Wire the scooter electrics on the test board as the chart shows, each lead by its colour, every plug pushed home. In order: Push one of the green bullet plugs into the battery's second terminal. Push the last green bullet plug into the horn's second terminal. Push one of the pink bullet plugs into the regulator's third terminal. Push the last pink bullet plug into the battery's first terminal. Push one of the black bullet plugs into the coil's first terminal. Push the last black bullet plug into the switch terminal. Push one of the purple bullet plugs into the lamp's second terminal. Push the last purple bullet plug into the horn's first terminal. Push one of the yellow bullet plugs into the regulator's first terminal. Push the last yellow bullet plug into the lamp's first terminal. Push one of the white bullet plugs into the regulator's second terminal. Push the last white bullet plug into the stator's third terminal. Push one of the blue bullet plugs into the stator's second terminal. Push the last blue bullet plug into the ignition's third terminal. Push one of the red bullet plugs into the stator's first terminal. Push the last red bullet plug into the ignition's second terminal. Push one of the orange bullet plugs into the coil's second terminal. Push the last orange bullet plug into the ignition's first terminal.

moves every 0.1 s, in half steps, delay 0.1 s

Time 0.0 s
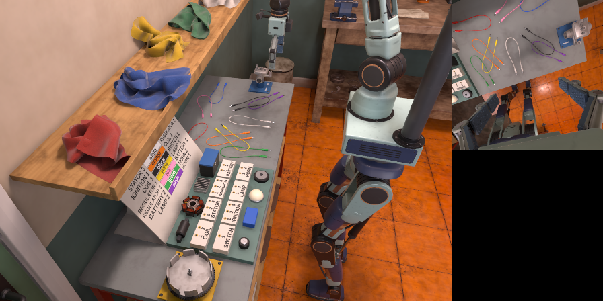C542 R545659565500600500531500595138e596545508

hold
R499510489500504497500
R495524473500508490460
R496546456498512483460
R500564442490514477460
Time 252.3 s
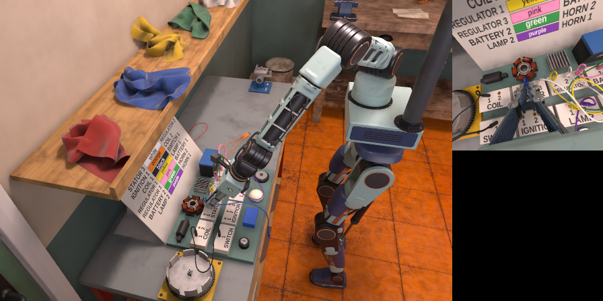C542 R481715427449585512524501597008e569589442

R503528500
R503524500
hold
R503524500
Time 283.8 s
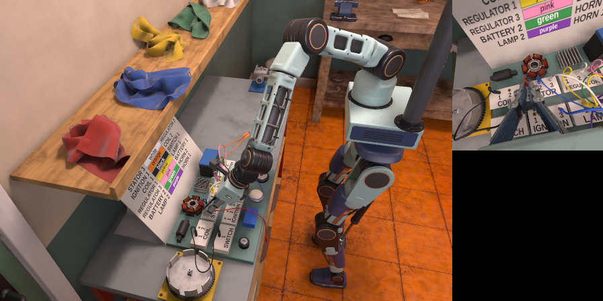C542 R479715420448585511524503597008e549593463

R503528500
hold
hold
R504514501
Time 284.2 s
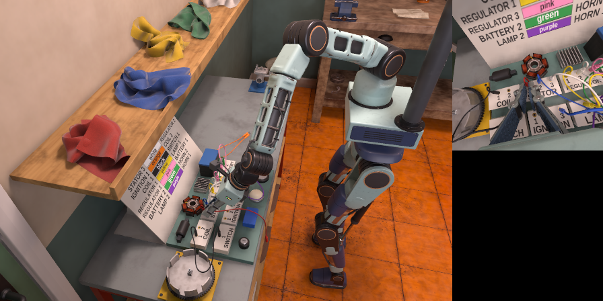C542 R479716420447584511524503597008e549594463

R504506501499500494514
hold
hold
hold
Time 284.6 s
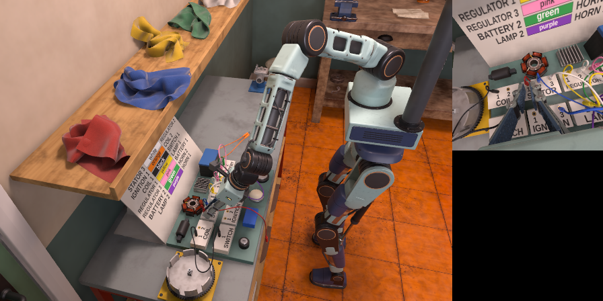C542 R480716419449585510524502597021e549594463

R499502502
hold
hold
hold
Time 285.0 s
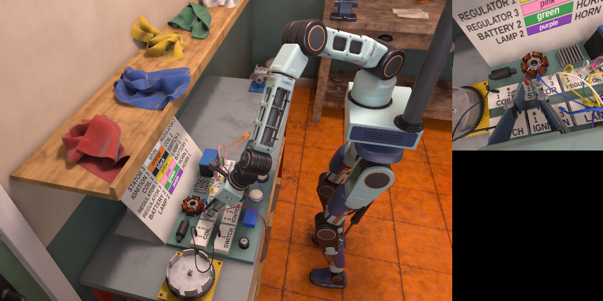C542 R480716419449585510524502597021e549594464

R504478501
R511454499
R523432490e519454518
R539428480498500499500
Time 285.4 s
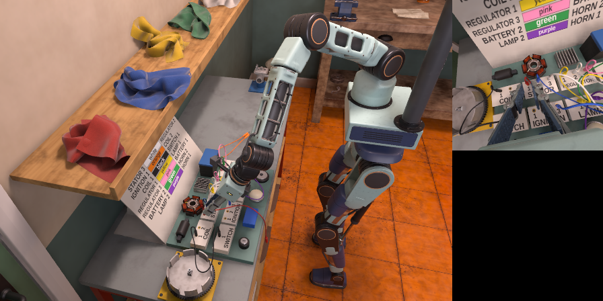C542 R482708419449585510524502597022e551587466

R564444461498500496500
R587468444497502495504
R597494434498502493500
R597512431498502493507
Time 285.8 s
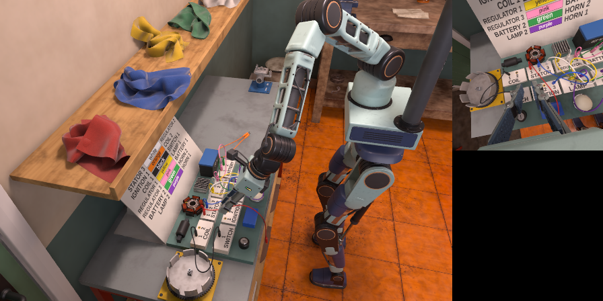C542 R500700408452587508525504597026e559580463

R596528433498502493500e515514458
R594538432498500493500
R589550435498500493500
R579562438
